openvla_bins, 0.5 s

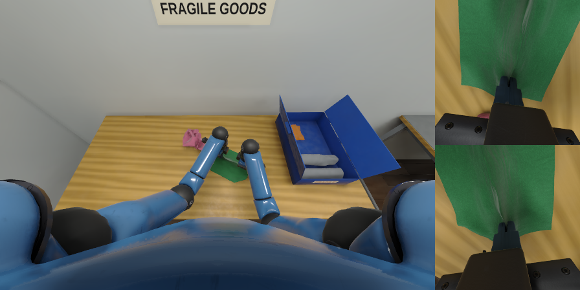R 148 122 835, 2 50 86, 48 -76 44, 2. L 15 63 872, 1 51 86, -47 76 -44, 2. Base. Head 0 58. Camera 830, 0 -53 -85

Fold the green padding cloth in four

120 120 95 138 118 103 0 114 131 88 139 118 104 0 128 128 128 128 128
